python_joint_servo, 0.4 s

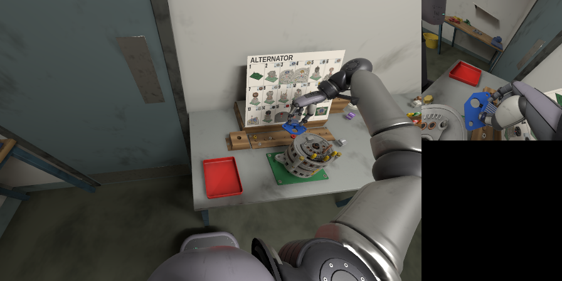R joints 90 67 101 63 -54 -103 -62, 458 -345 211, -30 9 -95, 31 95 0, 12, tips 13 23 104, 14 57 105, 5 38 53, -9 36 47. Torso joints 811. Base. Head -6 54. Camera 123 -10 613, 58 -6 -81, -10 -100 0
arm.servo_j([1.570, 1.164, 1.762, 1.093, -0.941, -1.805, -1.075])
arm.gripper.move(0.012)
arm.move_thumb(0.013, 0.023, 0.104)
arm.move_index(0.014, 0.057, 0.105)
arm.move_middle(0.005, 0.038, 0.053)
arm.move_ring(-0.009, 0.036, 0.047)
torso.move(0.811)
base.move(0.000, 0.000, 0.000)
head.move(-0.098, 0.949)

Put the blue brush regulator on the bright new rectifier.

arm.servo_j([1.772, 1.176, 1.413, 0.951, -0.903, -2.031, -1.525])
arm.gripper.move(0.000)
arm.move_thumb(0.016, 0.044, 0.097)
arm.move_index(0.016, 0.036, 0.098)
